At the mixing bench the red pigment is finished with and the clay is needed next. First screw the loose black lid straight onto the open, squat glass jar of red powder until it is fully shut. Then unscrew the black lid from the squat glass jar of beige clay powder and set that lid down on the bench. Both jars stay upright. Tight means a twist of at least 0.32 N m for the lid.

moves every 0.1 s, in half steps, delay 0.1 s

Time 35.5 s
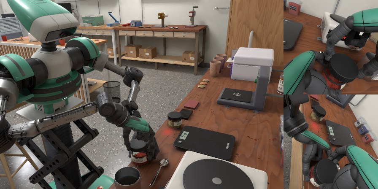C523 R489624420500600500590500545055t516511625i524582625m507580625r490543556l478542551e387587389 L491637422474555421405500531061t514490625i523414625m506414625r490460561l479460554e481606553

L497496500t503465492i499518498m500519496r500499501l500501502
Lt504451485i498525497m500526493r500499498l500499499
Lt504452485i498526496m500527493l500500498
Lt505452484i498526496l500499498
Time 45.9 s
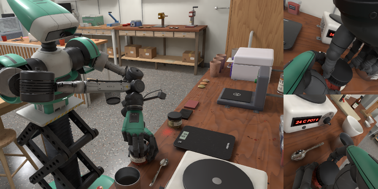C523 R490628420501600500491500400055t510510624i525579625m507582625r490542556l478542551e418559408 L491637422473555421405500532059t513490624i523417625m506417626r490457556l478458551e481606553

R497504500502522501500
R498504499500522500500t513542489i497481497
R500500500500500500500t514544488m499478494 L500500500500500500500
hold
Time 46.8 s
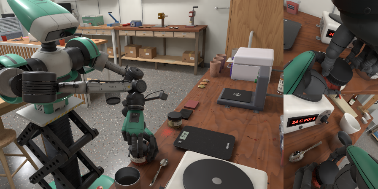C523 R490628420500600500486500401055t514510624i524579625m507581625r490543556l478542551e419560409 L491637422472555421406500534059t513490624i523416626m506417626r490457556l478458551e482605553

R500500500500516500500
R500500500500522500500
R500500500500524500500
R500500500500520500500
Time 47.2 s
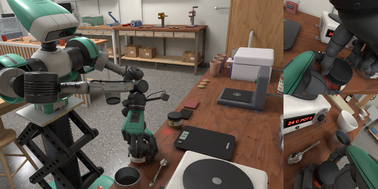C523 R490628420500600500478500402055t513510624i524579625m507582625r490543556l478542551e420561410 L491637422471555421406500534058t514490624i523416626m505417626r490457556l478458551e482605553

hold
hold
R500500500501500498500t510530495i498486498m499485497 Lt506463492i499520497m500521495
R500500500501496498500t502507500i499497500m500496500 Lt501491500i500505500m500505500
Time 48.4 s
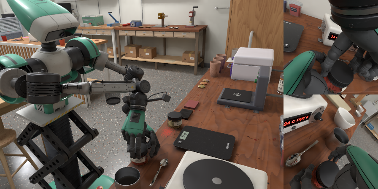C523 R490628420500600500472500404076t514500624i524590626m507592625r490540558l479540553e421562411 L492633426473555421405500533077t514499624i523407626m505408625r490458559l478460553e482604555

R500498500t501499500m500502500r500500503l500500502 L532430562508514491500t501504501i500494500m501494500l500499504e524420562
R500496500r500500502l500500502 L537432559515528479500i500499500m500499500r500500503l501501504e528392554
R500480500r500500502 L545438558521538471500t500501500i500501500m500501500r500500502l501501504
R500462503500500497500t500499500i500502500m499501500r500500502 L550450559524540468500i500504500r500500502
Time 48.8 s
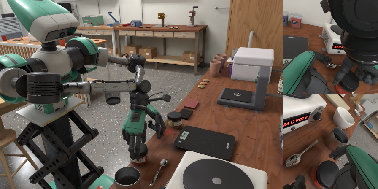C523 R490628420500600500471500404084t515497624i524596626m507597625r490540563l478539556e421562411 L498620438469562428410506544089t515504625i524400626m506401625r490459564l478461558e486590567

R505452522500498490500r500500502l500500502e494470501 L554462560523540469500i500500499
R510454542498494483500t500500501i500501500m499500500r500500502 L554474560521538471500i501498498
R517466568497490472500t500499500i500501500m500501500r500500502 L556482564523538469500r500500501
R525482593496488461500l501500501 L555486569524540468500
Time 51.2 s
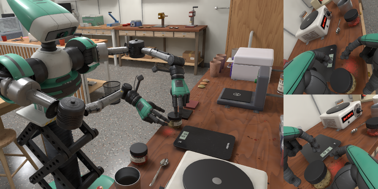C523 R519630478584554505506501400090t515495625i524600626m506600626r490540566l479539559e429596433 L532621479500600499497501600080t515500625i524406626m506405625r490460566l479461560e488570573

R545532498e497534539 L501522498t500490501i500505500m500505500r500500497l500500498
R533522501t500499500e499520530 L500516500t500499500i500499500m500501500r500500501l500499500
R522516502 L497512500t500503499r500500501l500500501
R513506500498500499500 L497506500t500507499l500500501
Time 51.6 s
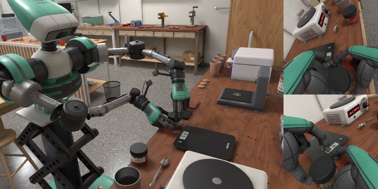C523 R528636478584554505506501400091t515493624i524600625m506600626r490540566l479539559e428603441 L532625479500600500498500600073t515496625i524408626m506408625r490460565l479461559e488571572

L500502500
R500500500 Lt500501500
hold
hold
R499502502t500505500i500495500m500496500
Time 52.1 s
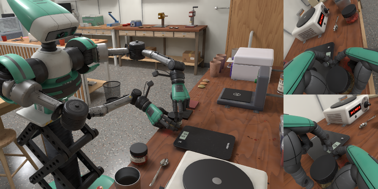C523 R529636478584554505506500400091t515493624i524600625m506600626r490540566l479539559e428603442 L532625479500600500498500600079t515501624i524406626m506407625r490460566l478461559e488572572

R499504504
R498506506i500496500m500496500
R499508504t500504501
R499510502t500515501i500493501m500492500r500501498l500500498e493514505
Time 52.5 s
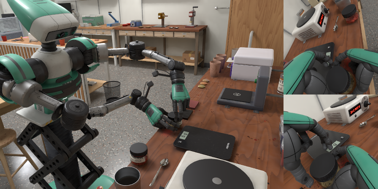C523 R529637479584554505506500400082t515498624i524595626m506596626r490540566l479539559e428603443 L532625479500600500498500600079t515500624i524406626m506407625r490460566l478461559e488572572

R500512500t500503500i500499500m500499500r500501500l500500501e491520508
R500498500t500509500i500496500m500496500r500500498l500500499e501496498
Rt501515499i499493500m500493499r500500497l500500498
Rt501519499i499490500m500490499
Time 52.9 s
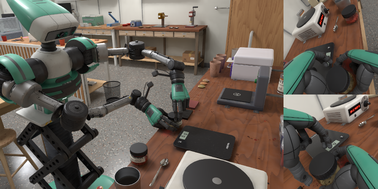C523 R529638479584554505506500400069t515507625i524591626m506592626r490540565l479539558e428605444 L532625479500600500498500600079t515500624i524406626m506407625r490460566l478461559e488572572

Rt501519498i499488500m500489499r500500497l501500498
Rt501519497i500487499m500488499r500500497l501501498
Rl500501498
Rt501510499i500496500m500494500r500500504l500500503 Li500499500
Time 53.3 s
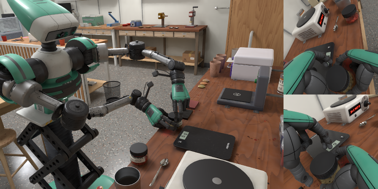C523 R529638479584554505506500400061t515511625i524586626m506587625r490540561l479540555e428603443 L532625479500600500498500600079t515500624i524406626m506407625r490460566l478461559e488572572

R500496500t502529495i499488500m500486498r500500502l500499502 Lt500493501i500502500m500503500
Rt504546486i498479498m500478495r499501499l500500499 Lt500499500i500500499m500501500
Rt504547485i498477497m500477494r500500497 Lt500496500i500501500m500503500
Rt505548484i498474496m500474494r500500497 Lt501486500i500507501m500508500r500500498l501499498
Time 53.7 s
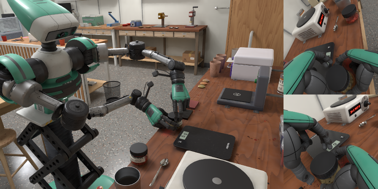C523 R529638479584554505506500400060t515512625i524587626m506587625r490541561l479540555e428603443 L532625479500600500498500600075t515497625i524407625m506408625r490460566l478461559e488572572

Rr500501497l500501498 Lt500501500i500501500m500499500r500500501l501500500
Rr500501497l500501498 Lm500497500r500500501
Rl500501498 Lt500508499
R499498502r500501498l500501498 Li500499500m500499500
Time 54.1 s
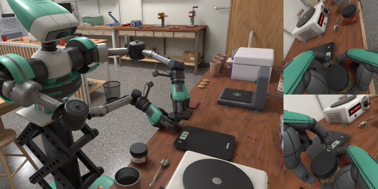C523 R529638479584554505506500400059t515512625i524586626m506587625r490541558l478541553e428603443 L532625479500600500498500600073t515496625i524409625m506409625r490460566l479461559e488572572

Lt500501500
L500506497
L498514493t500498500i500502500m500502500
Rr499501499 L498514493t500492500i500507500m500507500
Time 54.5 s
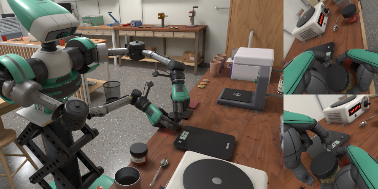C523 R529638479584554505506500400059t515512625i524586626m506587625r490542556l478542551e428603443 L532627478500600500498500600075t515498625i524408625m506409625r490460566l479461559e488572571

L498508496t500489500i500512500m500512500
Lt500501500i500512500m500512500
Lt500500499i500499500
L497504500t500490500i500502500m500500499r500500499l500500499
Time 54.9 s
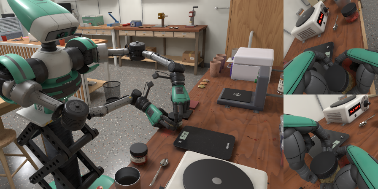C523 R529638479584554505506500400059t516512625i524586626m506587625r490543556l478542551e428603443 L532628478500600500497500600062t515496624i524418626m506421626r490460566l479461559e488573571

Lt501472498i499508499m500506498r500500497l500500498
L500504500500488500500t503456491i499520497m500514495l500500497
L498504499500472500500t504452487i499523496m500518494r500500497
L498504499500462500500t506451485i498525495m499522493r500500497l501499497
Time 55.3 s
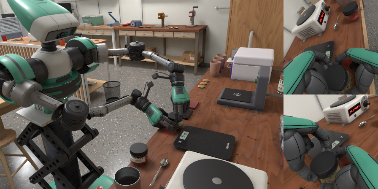C523 R529638479584554505506500400059t516513625i524587626m506587625r490543556l478542551e428603443 L532628478500600500492500600055t513490624i524419625m506422624r490460564l479461557e488573572

L497502497500460500500t509451485m499523493r500500497
L500502497500458500500r500500497l501499498
R499496502500500500500i497473496m499472493 L500502497500456500500t516450484r500500497l500500498
L501502498500442500500t519452486i497520496m498521493l500500498e498476506
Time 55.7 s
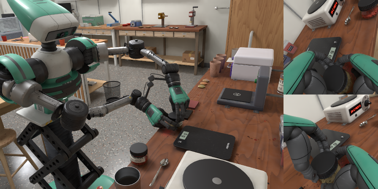C523 R529638479584554506507500400059t514513625i525587626m506588626r490543556l478542551e428603443 L532628478500600500467500594053t503490623i525422625m507422624r490460560l479460554e487570575

L501502498500426500500t523457489i497517497m498519495r500499497l500500498e500486500
Rt509546484 L501500498502410501500t526462492i496514498m498517496l500499498
L500500497502396501500t528468495i496511499m498514497r500499498l500499498
L498500496503388500500t522473496i496509499m498510498r499499498
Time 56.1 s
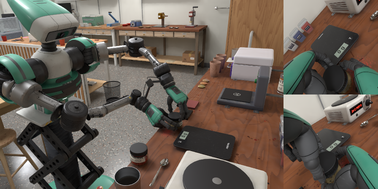C523 R529637479584554507508501400059t515513624i524587626m505588626r490543556l478542551e428604442 L532628478499600500426500567054t511491624i524420625m506423624r491459557l479459552e487568575

L497502495501388498500t512465493i498515498m500511497l500499499
L498502493501396498500t506456488i499520496m500514496r499498500
Rt501545485i498471496 L499502492501412498500t505450484i499525495m501518494r500498500e509498420
L499504492501436498500t504449484
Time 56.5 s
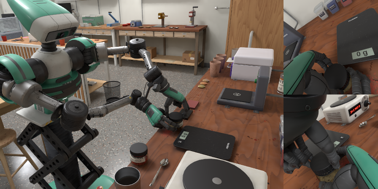C523 R529638478584554505506501400059t520514624i523589626m504588625r490543556l478542551e428604442 L532627479500600500400500502054t520491624i522419625m504424624r490458556l478458551e490567564

R497498510 L499504494500466500500t506449483m501519494
Rt498544485m502472493 L499504494t506449483
hold
Lt506452485i500524495m501518495
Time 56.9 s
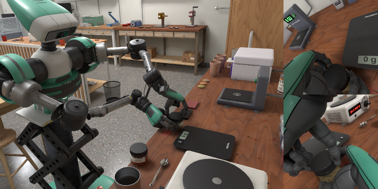C523 R529638478584554505506500400059t519514624i523589626m505588625r490543556l478542551e428603443 L532627478500600500402500480054t517490624i522419625m504424624r490457556l478458550e490567557

L500500500500500500500t506454486i500523496m501517495
Rt498544485
hold
hold
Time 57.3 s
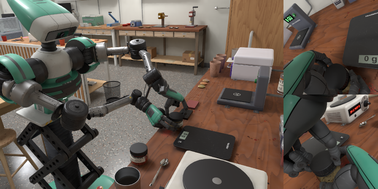C523 R529638478584554505506500400059t518514624i523588626m505588625r490543556l478542551e428603443 L532627479499600501402500480054t517490624i523419625m504424624r490457556l478458550e490567557

L500500500500500500500t504454487
Rt498544485m501472492
hold
R498498506 Lt503454487
hold
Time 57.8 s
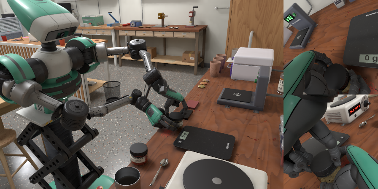C523 R529638478584554505506500400059t516514624i523588626m506588625r490543556l478542551e428603443 L532627479499600501402499480054t517490624i523419625m504424624r490457556l478458550e490567557

L502500494498498499500t501473496i499513499m501510498
L503500490498494499500t501498500i500501500m500501500
L503502487498492499500t502501500i500499500m500499500
Lt503501500i500498500
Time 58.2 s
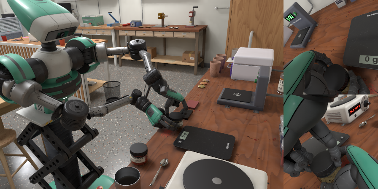C523 R529638478584554505506500400059t516514624i524588626m506589625r490543556l478542551e428603443 L532627479499600501403500477057t514493624i522418625m504423625r490457556l478458550e490567556

L501498493498506499500t504500500i500497500m500498500
L501490496498522499500t504500500i500497500m500498500
L501486498498548499500t502505500i500492500m501493500r500501502l500501501
L500488500498576499500t501507500i501490500m502487500r500502506l500502505
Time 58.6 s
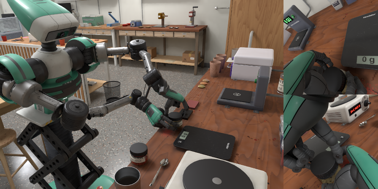C523 R529637479584554506506501400059t511513624i524586626m507588625r490543556l478542551e428603443 L532627477500600500400500491065t516496624i523414625m504418625r490457556l478458551e490567559

Rt505546485i497474496m500473493 L499494502499596502500t499505500i501493500m502490500r500501504l500502504e489498579
L499498502499606502500t499500500i501499500m502495500r500503504l501501506
Rt507547485 L500498500497604500500t499497500i500502500m501500500r500502504
L502500501498600499500t499497500l501500504
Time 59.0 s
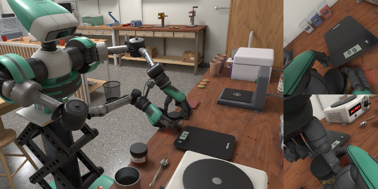C523 R529637479584554505506500400059t511513624i524586625m507588625r490543556l478542551e428603443 L532626478500600501413499549077t516500624i524408626m506409625r490460561l478461556e489567570

L502498501498594499500t499497500l500500502e494508523
L502498501497592500500t498497500i500501500r500500502
Rt507547485m499473494 L503498500497590500500m500501500r500499502l500500501
L503502500497576500500t499499500i500506500m500507500
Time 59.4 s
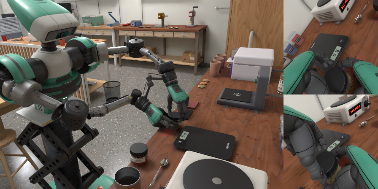C523 R529637479584554505506500400059t512512624i524586625m507587624r490543556l478542551e428603443 L532626478500600501460499592075t516499624i523409625m506409625r490461565l478461559e487569575

L501510498497560500500i500511500m500512500
L500510500499536502500i500511500m500512500
Rt507548484 Li500511500m500511500
L497500500500496500500t500490501i500501500m500501500r500500499l500500499
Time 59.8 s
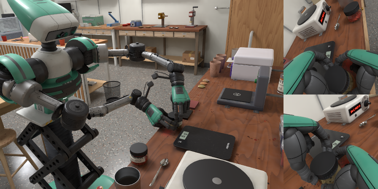C523 R529638479584554505506500400059t513512624i524586625m506587625r490543556l478542551e428603443 L532628477500600500495500600063t516498624i523420626m506421625r490460566l479461560e488574572

L499500502500480500500t501473499i500506499m500505498r500500497l500500498
L499500502500456500500t502456492i499514497m499512495l501500497e495478522
L498500499500432500500t505452488i498522495m499518493r500500497
L497498497500416500500r500500497l501499498
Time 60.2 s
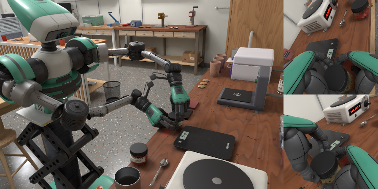C523 R529638479584554505506500400059t514512624i524586625m506587625r490543556l478542551e428603443 L532628478500600500475500597055t513492624i524420625m506423624r490460564l479461557e488573574

L497498497500410500500t508451486i497527494m500523493r500500497l501500498e498490506
L498498496500408500500r500500497l500500498
L499500494500402500500t509451485r500500497l500500498
L498500493501398498500
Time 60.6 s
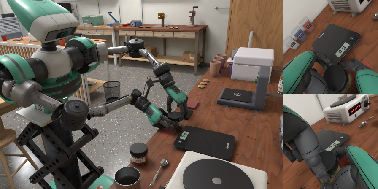C523 R529638479584554505506500400059t515512624i524587625m506587625r490543556l478542551e428603443 L532628478499600500424499565054t512492625i524422625m506424624r490460560l479460555e487569575

L498500493500394497500t510453487i498523494m499519494r500499497l500499498
L498500493500396497500t508466494i498516497m499513496r500499498e514498421
L498500493501410498500t503488500i499505499m500505499r500500501l501500500
L498500493501430498500t501500500i500499500m501500500l500501501
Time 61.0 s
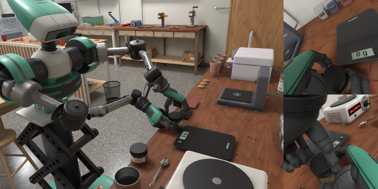C523 R529638478584554505506501400059t517513624i523587625m506587625r490543556l478542551e428603443 L532627478500600500400500501055t510493624i523422625m505424624r491459557l479459553e490569564

L499500494500458500500t501501500i500499500m501499500
L498498496500484500500t503501500i500498500m501499500
L497492497500512500500t504501500i500497500m500498500
L498486499500536500500t504503500i500494500m500495500r500500501l500500501
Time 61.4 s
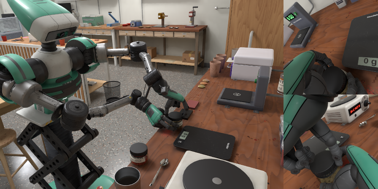C523 R529638479584554505506501400059t517513624i523587625m506587625r490543556l478542551e428603443 L532627478500600500403500477060t509496624i523420625m506421625r491460559l478460554e490570556

L498488499499566502500t505505500i500490500m500488500r500500503l500500503e495490560
L500494500499590502500t505504500m501486500r500500504e490492575
L499498502500602500500t503500500m500492500r500500504l500500503
L499498502498606499500t501498500i500498500m500499500r499499503
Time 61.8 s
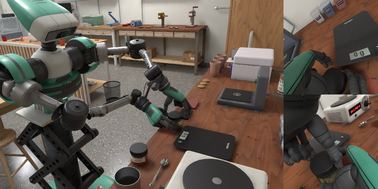C523 R529637479584554505506500400059t517512624i523587625m506587625r490543556l478542551e428603443 L532626477500600501403499525076t515501624i523411625m506408625r491460563l478460556e489568565

L499500502497604500500t500497500r500500502l500500502
Rt503547484 L502498501497600500500r500500502
L502498501497596500500l501500501
L501498498497594500500l501501501e502514494
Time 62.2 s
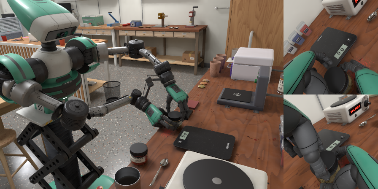C523 R529638479584554505506500400059t516512624i523587625m506587625r490543556l478542551e428603443 L532626478500600501442499582074t515498624i523409625m506409625r490460566l478460559e487570575

L501502498497582500500t500496500i500506500m500506500
L501508498497564500500t500497500i500512500m500511500
L498510499498542499500i500513500m500512500
L499508502500520500500t499498501i500511500m500512501
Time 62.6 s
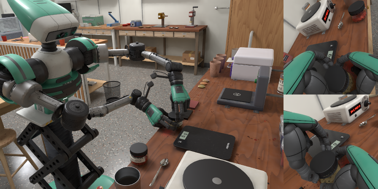C523 R529638479584554505506500400059t516512624i523587625m506587625r490543556l478542551e428604443 L532627478500600500490500600064t516496624i523418625m506417625r490460566l479461559e488574573

L497502500500500500500t500484500i500503500m500502500r500500499l500500499
L499500502500482500500t501464496i499510499m500508498r500500497l500500498
L499500502500460500500t504448487i498518496m500515494l501500497
L498500499500434500500i498523495m499519493r500500497
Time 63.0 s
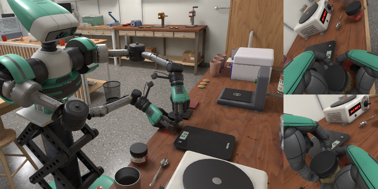C523 R529638479584554505506500400059t516513624i524587625m506587625r490543556l478542551e428604443 L532627478500600500487500599057t514492624i524419626m506421625r490460564l479461558e488575573

L498500499500416500500t507450485i497527494m499523493r500500497l501499497
L497500497500410500500
Rt503547485 L498500496500408500500t508449484m500521493r500500497l500500498
L498500496500402500500r500500497l500500498
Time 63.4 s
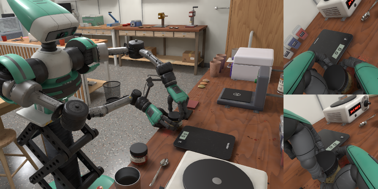C523 R529638479584554505506500400059t516513624i523587625m506587625r490543556l478542551e428604443 L532627478500600500437500578055t513491624i524420625m505423625r491460561l479460555e487571576

L499500494501396498500t508453486i498524495m501519494l500500498
L498498493501394498500t509454487i498523495m501518494r499499497l500499498
L498498493501396498500t509455488m500517495
L498498493500408497500t510459491i498520497m500515496l500499499
